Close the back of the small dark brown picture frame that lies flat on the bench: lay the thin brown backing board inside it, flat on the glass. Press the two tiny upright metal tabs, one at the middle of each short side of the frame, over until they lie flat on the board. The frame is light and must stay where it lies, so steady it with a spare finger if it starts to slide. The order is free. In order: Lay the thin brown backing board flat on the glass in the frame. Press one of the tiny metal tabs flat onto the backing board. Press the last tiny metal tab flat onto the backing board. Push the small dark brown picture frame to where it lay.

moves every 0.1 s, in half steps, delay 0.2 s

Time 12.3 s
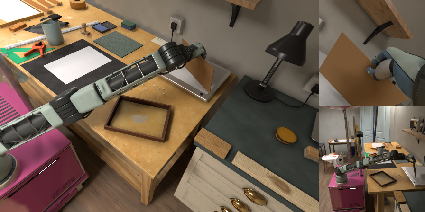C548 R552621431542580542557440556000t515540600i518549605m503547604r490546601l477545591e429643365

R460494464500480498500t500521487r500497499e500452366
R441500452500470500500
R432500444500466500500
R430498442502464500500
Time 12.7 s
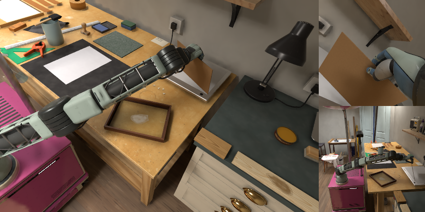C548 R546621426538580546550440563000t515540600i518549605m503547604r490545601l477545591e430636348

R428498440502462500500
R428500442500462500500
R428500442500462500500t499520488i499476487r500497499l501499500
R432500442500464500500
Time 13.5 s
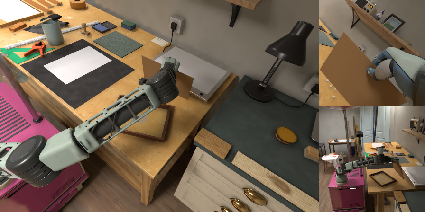C548 R516622402510580559511440579000t515540600i516549605m503546604r489544601l478544592e427636307

R439508450500476500500
R443510455500486500500
R452512463500492502500
R464510472t498520489m501491495l499500500
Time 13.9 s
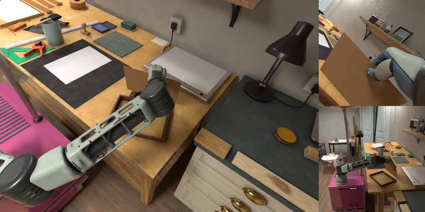C548 R503624391498580560495440580000t515540600i516549605m503546604r489544601l478544591e425640295

R479506485
R490500495500500500500
hold
hold
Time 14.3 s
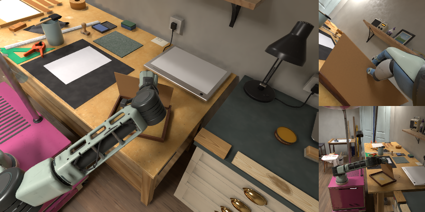C548 R496627386497580560494440580000t514540601i516549605m503546604r489544601l477544592e420641285

hold
R498498500
Rt498520488i500476487r501499500l500501500
hold
R500498500
hold
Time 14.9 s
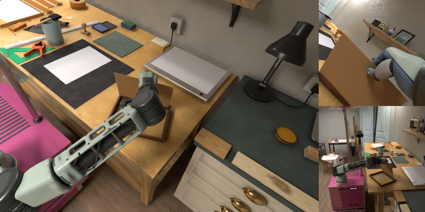C548 R496627385497580560494440580000t514540601i517549605m503546604r490544601l477545592e420640284

R498498502
hold
R498498500
R498506498
R498514498498500498500
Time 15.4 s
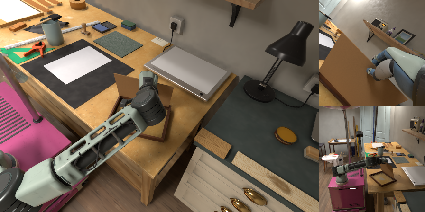C548 R497627386496580560494440580000t514540601i517549605m503546604r490545602l477545592e420641284

R500514500t497520488l501499500
R502508500
R500508500
R496512500500500498500
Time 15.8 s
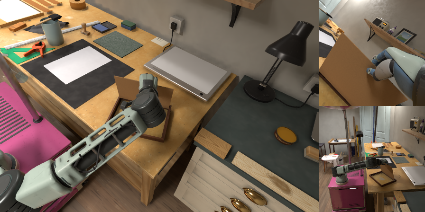C548 R497630385497580559494441580000t514540601i517549605m503546604r490545602l477545592e420641284

R492514502500500496500
R488514499498500494500
R485514483498500492500
R486516461499502490500e481514457
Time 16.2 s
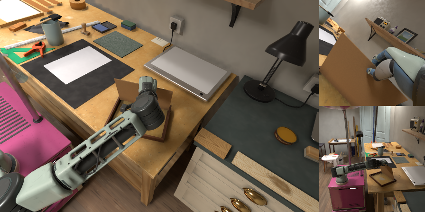C548 R496633385499581559493441580000t514540601i517549605m503546604r490545602l477545592e420643282

R487528445499504488500t496519489i499475486e472520442
R484540435497506486500e462522430
R484550437495510486500
R484558441495510486500t497523487i499477487m501493495r500497498
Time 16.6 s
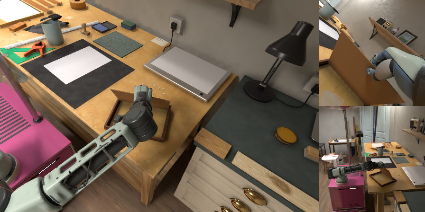C548 R494638376506581558490443581000t514538602i517548605m503546604r490544602l478545592e415645273

R487560453495510488500t498525485m501494496r500497499
R490554467495510490500
R493540480496508494500t499528483i499479488m500495497
R495528490496504496500t499529484m500496498r500499500
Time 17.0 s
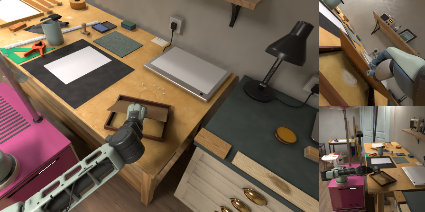C548 R491651364519581555491446583000t513534603i517547604m504545603r490541600l478544592e406650259

R496516496
hold
hold
hold
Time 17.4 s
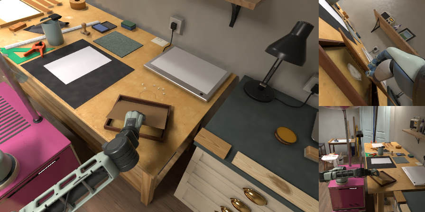C548 R491655361522580555492445583002t513532604i517548604m503545603r490540600l478544592e403653254

R498506506488504501500t497524488i499482491m500498499r500501501
R497512508484506503500t497516494i500487495m500499500
R495516510484508507500t499506498i500496499r500501500
R497520510485512511500t499501499i499501500m500501500l500501500
R501518508485516515500t499501499i499502500m500502500r500502499l500503500
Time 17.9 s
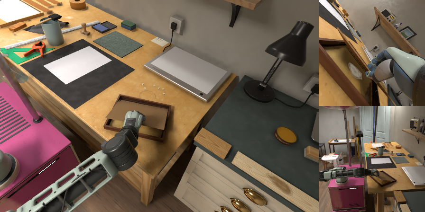C548 R490656361522582552495447585004t514530604i518548604m503545603r490541601l478544592e402650254

R502516504483518517500t500504499i499500500m500500499r500500499l500501500
R504512502483520519500t500504499i499500500m500501500r500501500l500502500
R502508502487520519500t500498499i500506500m500505500r500508501l500506500
R502504500493512512500t500498498i500508500m500508501r499514502l500511500
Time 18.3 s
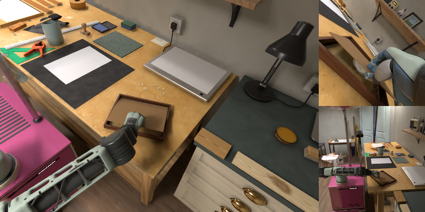C548 R490661362518589542510455589012t513525605i517550604m503548603r490542600l478546592e399640257

Rm501509502r500514502
Rt500498499i501502501r500510501l500507500
Rt500499501m500502501r500504500l500504500
Rm500499500
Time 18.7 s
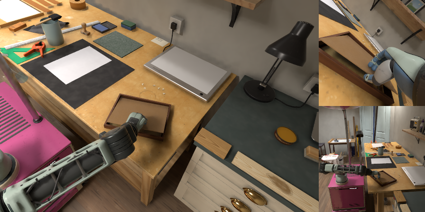C548 R491663362513592536522462590021t513523604i517557605m503556604r490554602l477555592e397633261

hold
Rm500499500
R498498504
hold
hold
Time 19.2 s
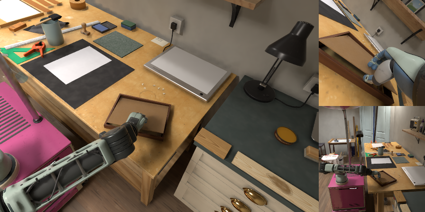C548 R491662362513593535522462590023t513521605i518557605m504557605r490557602l477559592e397633261

hold
R496498502
R494498502
R492496502t500501500
R492498502
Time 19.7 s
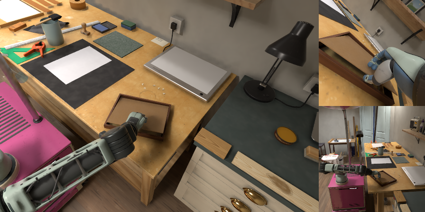C548 R490663362513593535522462590023t513521605i518557605m503557605r490557602l477559592e397632261

Rt500502499
R498498502
hold
hold
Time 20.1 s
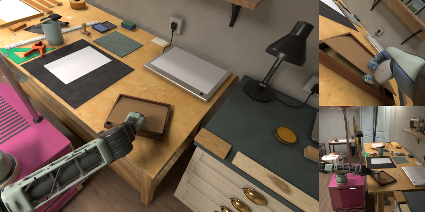C548 R490663362514593535522462590022t513522604i518557605m503557605r490557602l477559592e396632261

R498500504492500502500t500498500i500503500m500503500r500503500l499503500
R500500506484500503500t500495500i500505500m500505500r500505500l499505500
R501496508482500503500t500493500i500506500m500505500r500505500l500505500
R500496504486500503500t500494500m500504500
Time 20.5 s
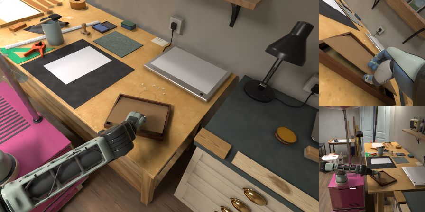C548 R490663363512594532522466591024t513521604i518558605m503558605r490559602l477560592e396631262

R498494504490500501500t500494500i500503500m500503500r500503500l500503500
R496492504492502501500i500504500m500504500r500504500l500504500
R493482510494514504500i500504500m500504500r500504500l500504500
R487476517497528508500r500503500l500503500
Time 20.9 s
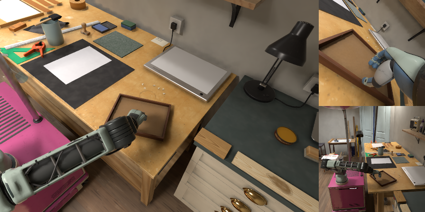C548 R490662363511597523523475594037t513514604i518563605m503563605r490564602l477565592e396625268

R483480519495534510500m500502500l500502500
R485490517495534510500r500501500
R485496517495534510500
R487498517495532510500t500499500i500501500
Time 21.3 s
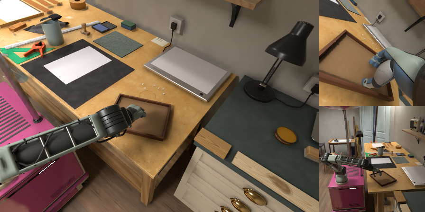C548 R487659366509598517543481588042t513512604i518567605m503567605r490567602l477569592e389613275

R485498519495532510500
R485498517495534510500m500501500r500501500l500501500
R485498517495534508500
R487498517495532508500
